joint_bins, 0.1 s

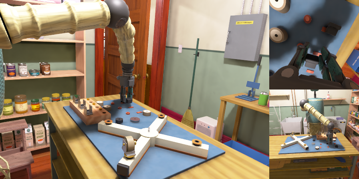R joints 105 -1 47 70 -56 -58 -38, 845 132 71, 0 0 -100, 100 3 0, 39. Torso joints 743. Base. Camera 205 -921 449, 54 81 -25, 84 -54 5

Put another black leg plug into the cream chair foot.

134 134 127 143 125 133 127 1 128 128 128 128
